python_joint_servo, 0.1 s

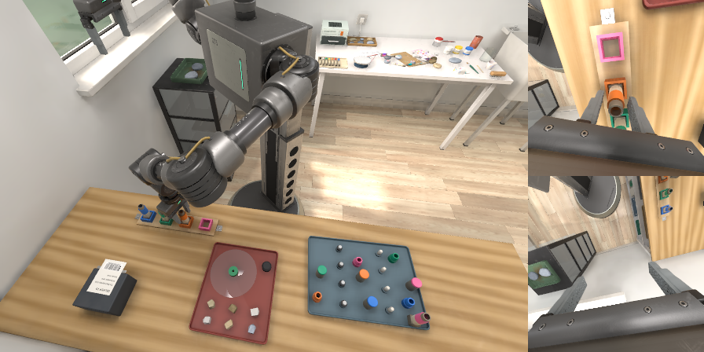R joints 158 25 -121 116 -74 54 -138, 390 -229 1351, 1 -9 -100, 79 61 -5, 110. L joints 83 16 -112 93 -66 -8 99, 490 129 870, 0 0 -100, 93 38 0, 43. Torso joints 825. Base. Camera 522 675 1646, -39 -50 -78, -78 63 -2
right.servo_j([2.766, 0.440, -2.118, 2.030, -1.288, 0.944, -2.417])
right.gripper.move(0.110)
left.servo_j([1.445, 0.274, -1.957, 1.629, -1.160, -0.142, 1.734])
left.gripper.move(0.043)
torso.move(0.825)
base.move(0.000, 0.000, 0.000)

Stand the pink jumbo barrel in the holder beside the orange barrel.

right.servo_j([2.766, 0.441, -2.118, 2.031, -1.287, 0.943, -2.415])
left.servo_j([1.462, 0.279, -1.947, 1.650, -1.176, -0.134, 1.750])
